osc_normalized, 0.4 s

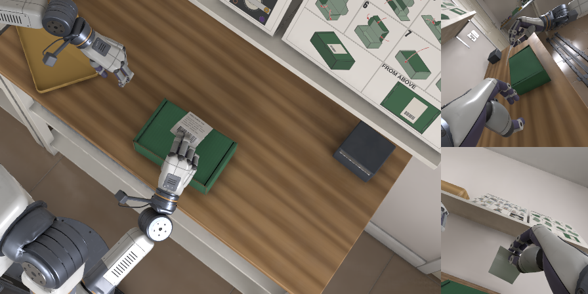R 475 -210 1032, 91 34 -25, 28 -6 96, 0, tips 15 42 124, 23 54 125, 6 53 126, -10 43 56, -22 42 51. L 504 44 1002, 2 -10 -99, -24 96 -10, 36, tips 15 -21 124, 23 -72 125, 6 -73 126, -10 -40 66, -21 -39 60. Base. Camera 66 -510 2385, 31 15 -94, 60 -80 7

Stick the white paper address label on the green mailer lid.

[0.000, 0.000, 0.000, 0.000, 0.000, 0.000, 1.00, 0.000, 0.000, 0.000, 0.000, 0.000, 0.000, 0.000, 0.000, 0.000, 0.000, 0.000, 0.000, 0.000, 0.000, 0.000, 0.000, 0.000, 0.000, 0.000, 0.000, 0.000, 0.24, 0.000, 0.000, 0.000, 0.000, 0.000, 0.000, 0.000, 0.000, 0.000, 0.000, 0.000, 0.000, 0.000, 0.000, 0.000, 0.000, 0.061, 0.000]
